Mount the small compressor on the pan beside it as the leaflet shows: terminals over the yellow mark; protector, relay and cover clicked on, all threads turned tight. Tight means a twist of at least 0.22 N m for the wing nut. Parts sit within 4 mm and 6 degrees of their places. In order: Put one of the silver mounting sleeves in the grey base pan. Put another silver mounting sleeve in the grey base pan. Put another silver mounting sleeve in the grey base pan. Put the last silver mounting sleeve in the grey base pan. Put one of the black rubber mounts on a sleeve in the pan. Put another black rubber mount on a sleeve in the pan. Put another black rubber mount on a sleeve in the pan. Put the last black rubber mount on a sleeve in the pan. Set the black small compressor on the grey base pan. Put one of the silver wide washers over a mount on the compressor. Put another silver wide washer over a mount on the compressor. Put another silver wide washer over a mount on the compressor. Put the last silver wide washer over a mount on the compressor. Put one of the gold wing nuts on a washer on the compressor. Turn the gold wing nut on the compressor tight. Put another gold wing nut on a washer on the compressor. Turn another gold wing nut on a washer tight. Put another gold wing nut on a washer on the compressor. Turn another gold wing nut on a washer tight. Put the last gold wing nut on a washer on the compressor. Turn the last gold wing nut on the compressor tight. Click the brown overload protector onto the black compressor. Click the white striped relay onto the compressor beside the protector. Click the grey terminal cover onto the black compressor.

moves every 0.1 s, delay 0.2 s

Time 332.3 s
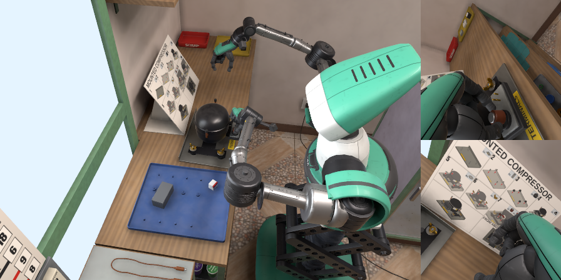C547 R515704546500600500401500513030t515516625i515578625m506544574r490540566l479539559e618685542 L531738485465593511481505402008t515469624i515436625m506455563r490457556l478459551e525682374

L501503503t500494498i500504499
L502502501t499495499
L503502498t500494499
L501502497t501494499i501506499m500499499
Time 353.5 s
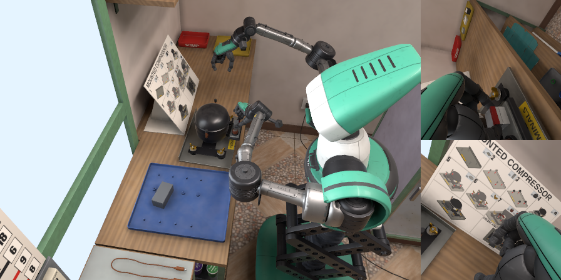C547 R515703545500600500401500513030t515516625i515578625m506544574r490540566l479539559e618685542 L534739495451587510484502401011t512472624i515435625m506455563r490457556l478458551e528694385

hold
hold
hold
hold
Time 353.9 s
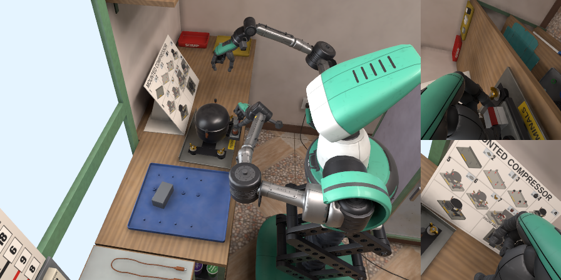C547 R516704545500600500401500513030t515516625i515578625m506544574r490540566l479539559e618686542 L534739495451587510484503401011t510471623i515435625m506455563r490457556l478458551e528696386

L497511500
L497506500
L497501500
L498497500
L498495500
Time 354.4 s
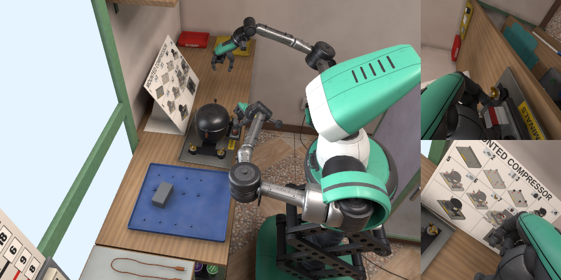C547 R515704546500600500401500513030t515516625i515578625m506544574r490540566l479539559e618686542 L534739495452587509484502401011t512472623i515436625m506455563r490457556l478458551e528695386

L499495499
L499495499
Lt504467487
hold
hold
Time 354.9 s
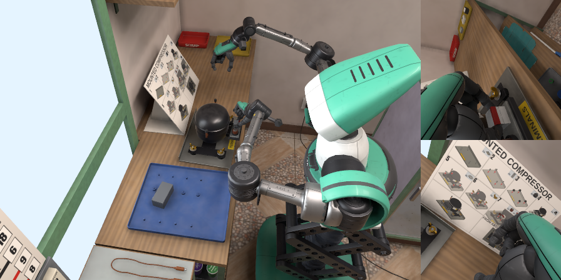C547 R515704546500600500401500513030t515516625i515578625m506544574r490540566l479539559e618686542 L534738495452588508484501401012t513472624i515436625m506455563r490457556l478458551e528695386

L499498499t502483495i503517495
L499499499t500501500i500501500
L499500500i500499500
L499500500t500502500i499499500
Lt500502500i500499500
Lt500502500i500498500
L500500501t501505500i500495500m500501504r500502503l500501503
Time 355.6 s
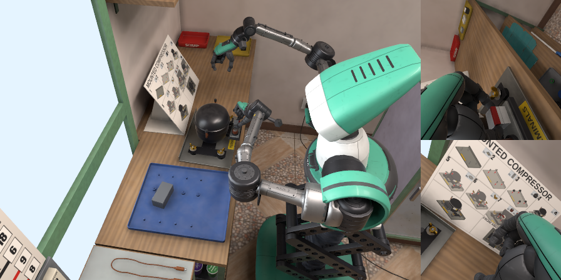C547 R515704546500600500401500513030t515516625i515578625m506544574r490540566l479539559e618686542 L534738495452587509484501401015t513474624i515433625m506455563r490457556l478458551e528695386

L500498501t501504500i500495500m500501506r500501503
L501488500t501502500i500497500m500500506r500502507l501502506
L501477499t501501501m500500506r500501504
L500470499m500500506l500500503e499479500
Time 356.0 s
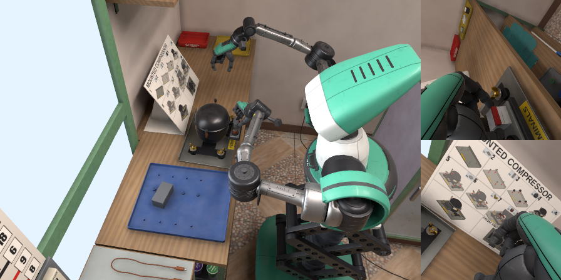C547 R515704546500600500401500513030t515516625i515578625m506544574r490540566l479539559e618686542 L534738495452587509484501401020t514477624i515429625m506456566r490458558l478459553e528695386

L500470499m500501504r500500502l500500502e500470500
L500479499m500500502l500500502e500476499
Lm500500501r500500502l501501502e500489499
Lr500500502
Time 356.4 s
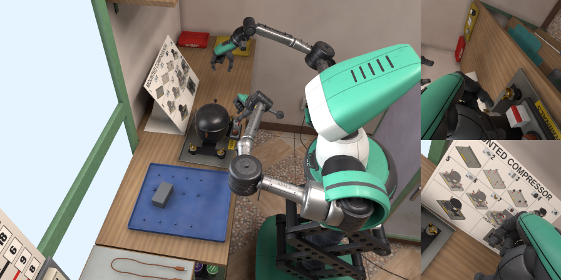C547 R515704546500600500401500513030t515516625i515578625m506544574r490540566l479539559e618686542 L534727495452587509484501401021t515478625i515428625m506457573r490459563l478460558e528687386

hold
Lr500501501
L499500492t500505500i500495500r500501501
L496500478500501500500t500511500i500490500
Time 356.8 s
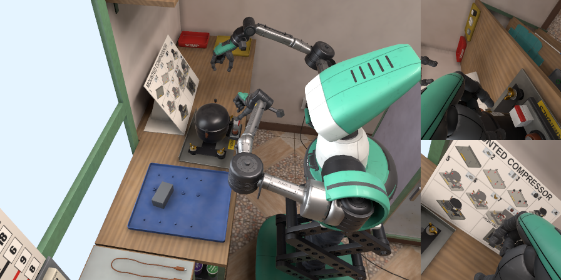C547 R515704546500600500401500513030t515516625i515578625m506544574r490540566l479539559e618686542 L534726495452587509484501401021t515478625i515428625m506457574r490459565l479461559e528685386

L491500462500502500500t500516500i500485500
L487499451500502499500t500518500i500483500
L483499447500502499500t500518500i500482500e491501444
L479500447499503499500t500518498i500484499e495500442
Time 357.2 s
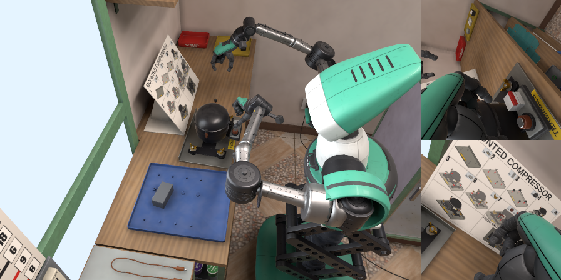C547 R515704546500600500401500513030t515516625i515578625m506544574r490540566l479539559e618686542 L532726487452587509483501402035t515488625i515418626m506457574r490460566l479461559e525685378

L474500449499503500500t500513498i500488498e500501444
L470501451499503500500e504503446
L466500454
L463500456499502499500
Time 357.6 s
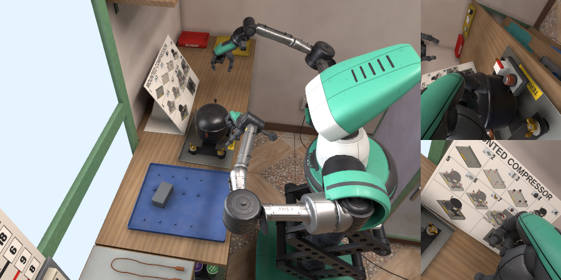C547 R515704546500600500401500513030t515516625i515578625m506544574r490540566l479539559e618686542 L523726464453587512478501402070t515511623i515396624m506457574r490460566l479461559e523686355

L461500458499502499500
L460500458499502499500
L459502459500502500500
L458504461500503500500
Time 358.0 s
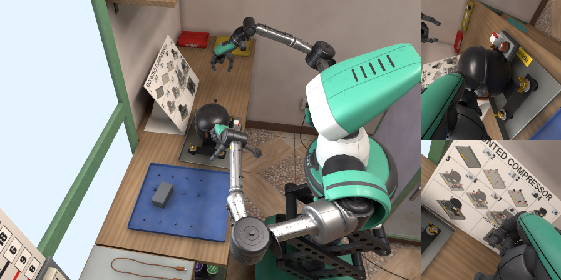C547 R515704546500600500401500513030t515516625i515578625m506544574r490540566l479539559e618685542 L508726447454588513475501403072t515512623i515395624m506457574r490460566l479461559e527688336

L457509463
L456513467499502500500
L455518471499502500500e504509493
L454522474499503500500e500510500
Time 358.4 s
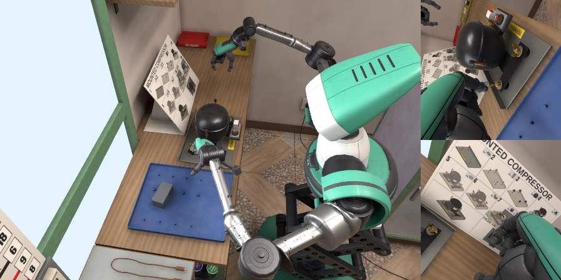C547 R515704546500600500401500513030t515516625i515578625m506544574r490540566l479539559e618685542 L493728433454588514472501404072t515512623i515395624m506457574r490460566l479461559e532691324

L454525477499503500500e498511505
L455527479
L458525481499502500500
L463523484
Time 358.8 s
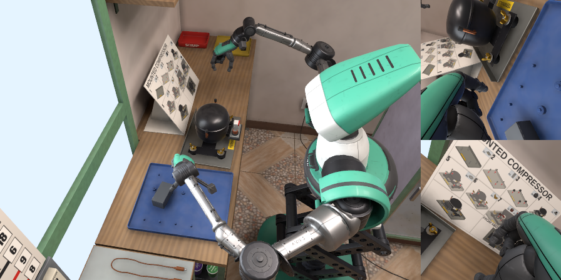C547 R515704546500600500401500513030t515516625i515578625m506544574r490540566l479539559e618686542 L475736423456588515468501405072t515512623i515395624m506457574r490460566l479461559e533695324

L474516489500502501500
L487508494500501501500
hold
hold
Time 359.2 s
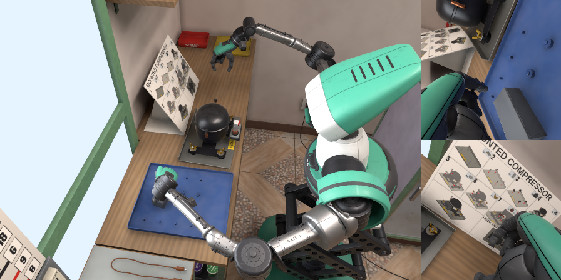C547 R515704546500600500401500513030t515516625i515578625m506544574r490540566l479539559e618686542 L460746417457589516466501406072t515512623i515395624m506457574r490460566l479461559e531701329

hold
L501506501
L502512502
L503517502499500501500
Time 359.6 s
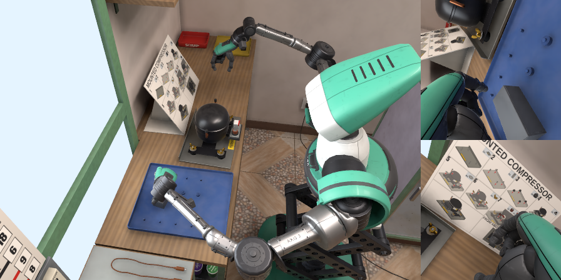C547 R515704546500600500401500513030t515516625i515578625m506544574r490540566l479539559e618686542 L460746416456588517465500406072t515512623i515395624m506457574r490460566l479461559e531701330

L502516502
L501514501
L500510500
hold
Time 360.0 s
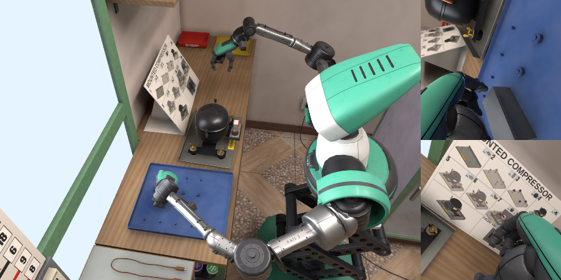C547 R515704546500600500401500513030t515516625i515578625m506544574r490540566l479539559e618686542 L460753417456588516465499406072t515512623i515395624m506457574r490460566l479461559e531703330

hold
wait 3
Lt500491501i500504501
hold
Lt500492501i500504501
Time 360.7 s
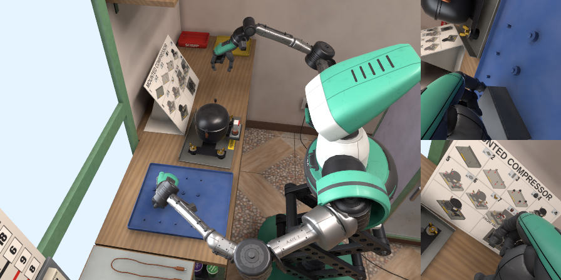C547 R515704546500600500401500513030t515516625i515578625m506544574r490540566l479539559e618686542 L460754417455588516466499406072t515512623i515395624m506457574r490460566l479461559e531705330

Lt500494501i500508501
Lt500493501i500508502
Lt501478501i501521503m500500498r500499498l500499498
Lt502464499i502534501m500500497r500500497l500500497
Lt502459498i502539500m500500497l501500497
Lt502459497i502539499m500500497r500500497l501500497
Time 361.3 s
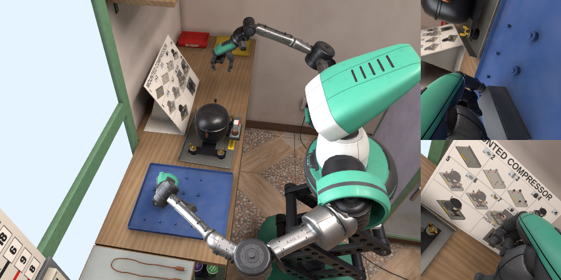C547 R515704546500600500401500513030t515516625i515578625m506544574r490540566l479539559e618686542 L460754417455588516466499406059t515503624i515402625m506457574r490460566l479461559e531705330

Li502538499m500500497r500500497
Lt502460497m500500497l500500498
Lm500500497r500500497l500500498
hold
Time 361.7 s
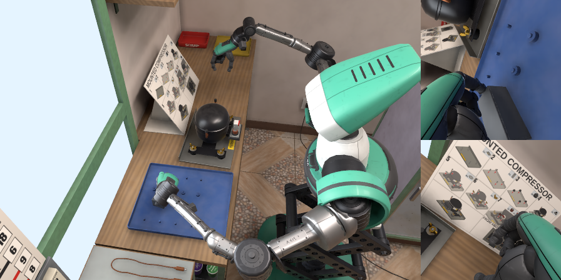C547 R515704546500600500401500513030t515516625i515578625m506544574r490540566l479539559e618686542 L460754417455588516466499406057t515502624i515403626m506456569r490460562l479461555e531705330

Lm500500497r500499497l500499498
hold
L502498501
L508488504m500499498r499499499l500499499
L516476508e501486491
L529469514500499500500e502482488
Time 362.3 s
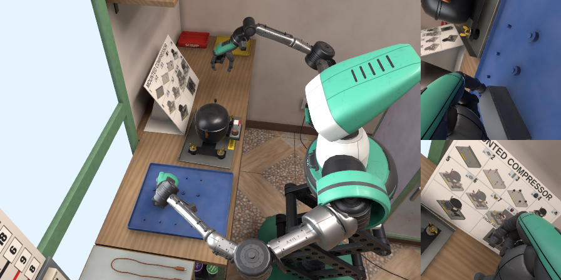C547 R515704546500600500401500513030t515516625i515578625m506544574r490540566l479539559e618686542 L461754417456588516466499406057t515502624i515403626m506456565r490459558l479460552e531705330

L539468520501498500500m500499499r500499499l500499499e503482487
L545469523501497499500e503483490
L545469523e501482494
L546469524500498500500
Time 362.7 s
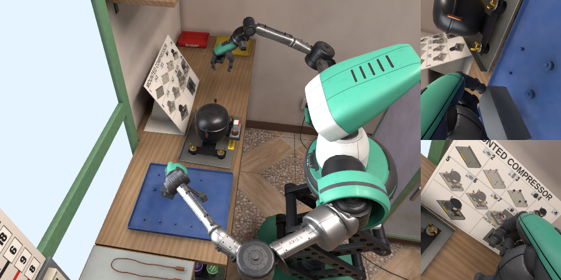C547 R515704546500600500401500513030t515516625i515578625m506544574r490540566l479539559e618686542 L471744422455588515467499406058t515502624i515403626m506455563r490458557l478459551e532699326

L546471525500498500500
L546474528500498499500
L546479530500498499500
L546484534500498499500
